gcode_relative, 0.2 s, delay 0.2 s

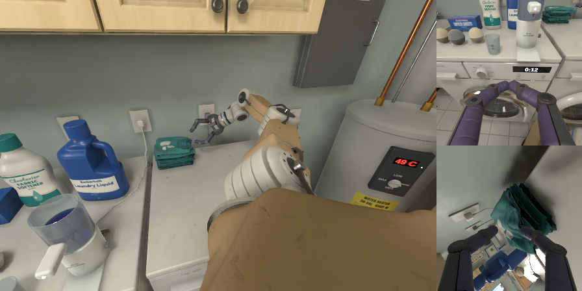R 336 -742 119, 83 9 -55, -54 36 -76, 36, tips 0 -27 146, 0 26 146. L 338 31 61, 54 -73 -41, -81 -59 0, 0, tips 0 7 145, 0 -7 146. Base. Head -75 32. Camera 46 -89 500, 23 -82 -52, -96 -27 0

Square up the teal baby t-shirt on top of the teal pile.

T1 G91 G1 X1.1 Y0.5 Z-0.5 A3.3 B2.0 C-2.9 S34.3
